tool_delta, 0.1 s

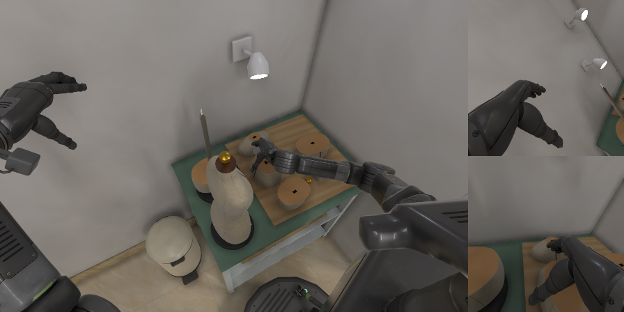R 55 798 601, -48 86 17, 11 -13 99, 96, tips 15 -14 122, 21 108 124, 4 108 124, -13 109 121, -28 104 102. L -326 324 354, 9 82 57, -13 57 -81, 96, tips 15 12 123, 21 -106 124, 4 -106 125, -13 -107 122, -28 -104 102. Base. Camera 1640, -3 80 60, 100 3 0

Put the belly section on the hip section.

R489501495484499527500i500500500m500500500r500500500l499503498 L500500500500500500500i500500500m500500500 B500500500
